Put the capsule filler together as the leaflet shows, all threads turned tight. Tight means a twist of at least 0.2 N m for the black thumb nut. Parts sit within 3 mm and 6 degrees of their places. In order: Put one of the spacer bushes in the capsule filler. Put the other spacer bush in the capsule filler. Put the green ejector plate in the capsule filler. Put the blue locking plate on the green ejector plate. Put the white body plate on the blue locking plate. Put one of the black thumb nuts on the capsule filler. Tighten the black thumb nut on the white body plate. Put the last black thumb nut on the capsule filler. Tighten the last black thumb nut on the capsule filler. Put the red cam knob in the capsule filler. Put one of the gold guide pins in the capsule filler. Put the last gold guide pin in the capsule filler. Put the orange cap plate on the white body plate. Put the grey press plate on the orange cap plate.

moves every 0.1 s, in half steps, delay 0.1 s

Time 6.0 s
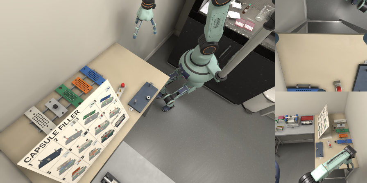C561 R524646441500600500542500409142t500418647i571541647m429541647e611578439

hold
R500496500
R500486500e500486500
R500474500e501472502
R500462500e501462502
R500454500e501460502
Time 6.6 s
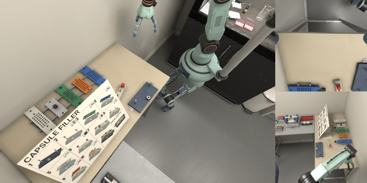C561 R525641441500600500542500409142t500418647i571541647m429541647e611575440

R500448500e501460502
R498452500e500460502
R498454500e500458502
R498456500e500456500
R500458500e502456500
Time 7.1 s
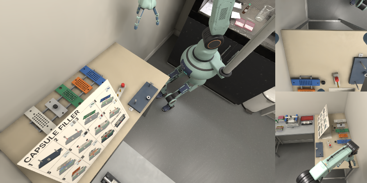C561 R524628441500600500542500409142t500418647i571541647m429541647e611564440

R500456500e502456500
R498456500e502456500
R498460500e500454500
R499458498e502452500
R500456498e502450500
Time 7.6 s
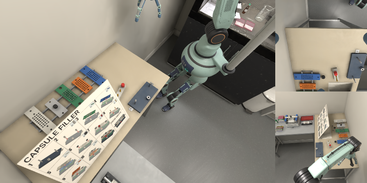C561 R524616441500600500542500409142t500418647i571541647m429541647e611552440

R500458500e502448500
R500468500e500448502
R500478500e500450502
hold
R501502502
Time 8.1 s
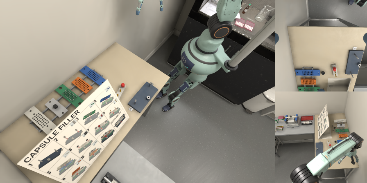C561 R524607441500600500542500409142t500418647i571541647m429541647e610538440

hold
hold
hold
hold
B500501499
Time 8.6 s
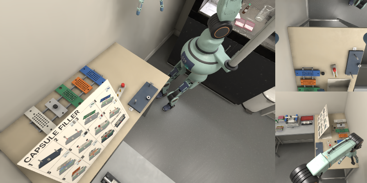C561 R524608441500600500542500409142t500418647i571541647m429541647e611538441

B500504498
B500507497
R501498496 B500511495
B500515493
B500518492
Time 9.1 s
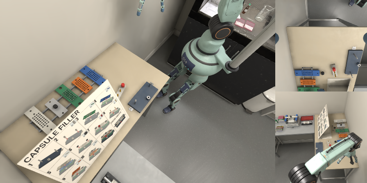C561 R526608439500600500541500409142t500418647i571541647m429541647e612538438

B499521490
B499524489
B499526488
B500529486
B500531485
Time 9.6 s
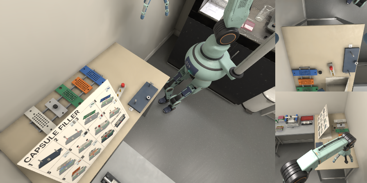C561 R532608432500600500537500407142t500418647i571541647m429541647e617538428

B500533484
B499535484
B499537483
B499538482
B500538481
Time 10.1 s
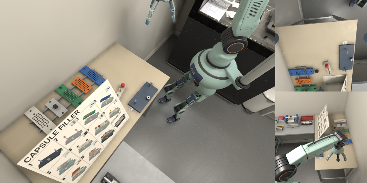C561 R539608422500600500531500405142t500418647i571541647m429541647e624538413

B500539481
B500539482
B499539482
B499538482
B499538482
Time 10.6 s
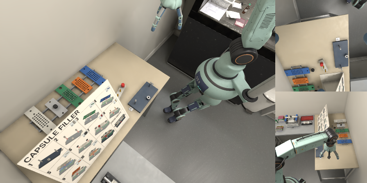C561 R546608410500600500525500403142t500418647i571541647m429541647e630538395

B500536483
B500535484
B500533485
B499531485
B499529486
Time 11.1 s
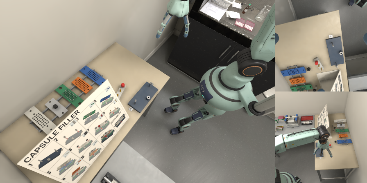C561 R552608398500600500519500402142t500418647i571541647m429541647e635537378

B500526488
B500523489
B500520490
B499518491
B499515493
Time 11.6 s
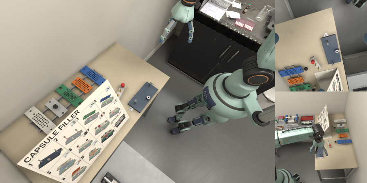C561 R556608390500600500514500401142t500418647i571541647m429541647e638537366

B500511495
B500507497
hold
hold
hold
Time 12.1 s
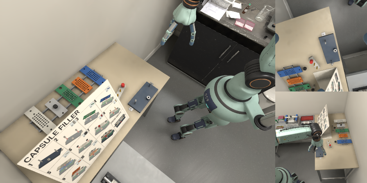C561 R557608387500600500513500401142t500418647i571541647m429541647e639537361

B502502500
B509505500
B518510501
B528515502
B537520503
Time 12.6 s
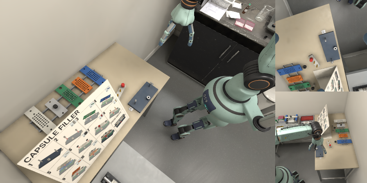C561 R553607384500600500513500401142t500418647i571541647m429541647e636538358

B545524503
B550527504
B554529504
B557530504
B559531504
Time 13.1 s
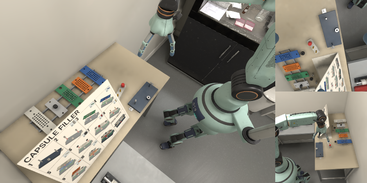C561 R528607365500600500514500401142t500418647i571541647m429541647e613537342

B558531504
B556530504
B553528504
B547525504
B540522503
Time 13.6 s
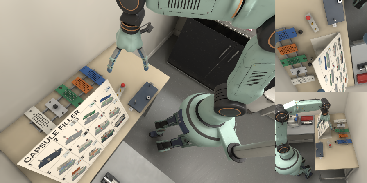C561 R499608342500600500516500401142t500418647i571541647m429541647e585537320

B534518502
B525513501
B515508501
B506503501
B501501500
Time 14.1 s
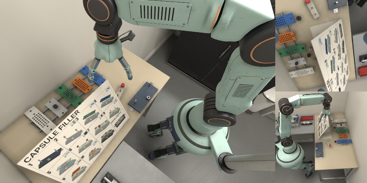C561 R486608332501600500517500401142t500418647i571541647m429541647e570537309

hold
B502501500
B504502501
B505502501
B505502500
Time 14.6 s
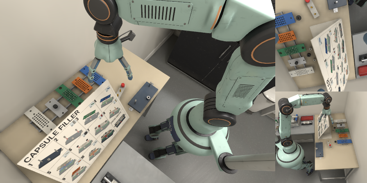C561 R486608331500600500517500401142t500418647i571541647m429541647e569538308

B505503500
B506503500
B506504501
B507504501
B508504500
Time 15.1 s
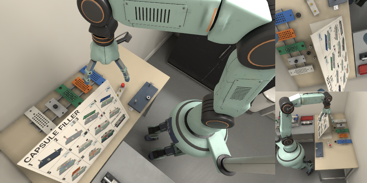C561 R483608329500600500517500401142t500418647i571541647m429541647e566537306

B508504500
B508504501
B509505501
B509505501
B509505500
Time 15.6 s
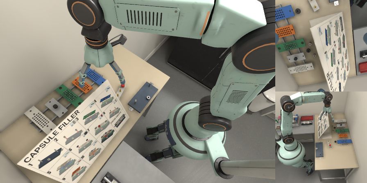C561 R479608326500600500517500401142t500418647i571541647m429541647e562537303

B509505500
B510505501
B510505501
B510505501
B509505501
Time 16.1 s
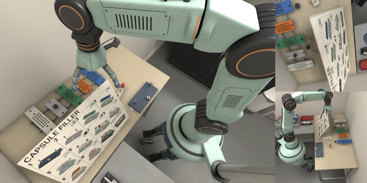C561 R474608322500600500517500402142t500418647i571541647m429541647e558538299

B509505501
B509504500
B508504500
B508504500
B507504501
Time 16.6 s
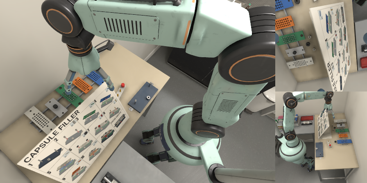C561 R470608318500600500518500402142t500418647i571541647m429541647e553537296

B507504501
B506504501
B506503500
B505502500
B504502500
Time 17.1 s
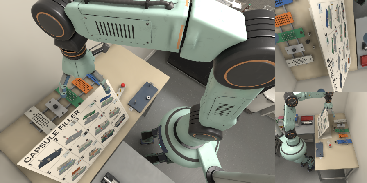C561 R467608316500600500518500402142t500418647i571541647m429541647e550537293

B503502500
B503502500
hold
hold
hold
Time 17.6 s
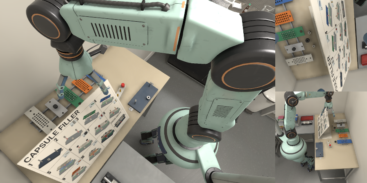C561 R465608314500600500518500402142t500418647i571541647m429541647e548538292

hold
hold
hold
hold
hold
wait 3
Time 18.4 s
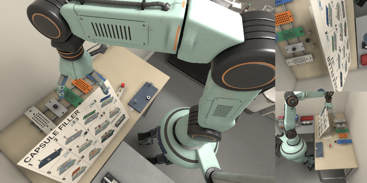C561 R465608315500600500518500402142t500418647i571541647m429541647e548538292

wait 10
E494502
E473509
E442519
E408530
E382539
E368543
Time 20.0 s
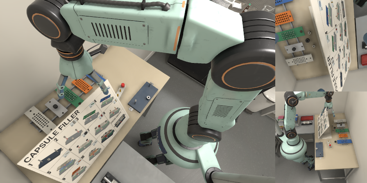C561 R465608315500600500518500402142t500418647i571541647m429541647e548537292

E370542
E386537
E416528
E451516
hold
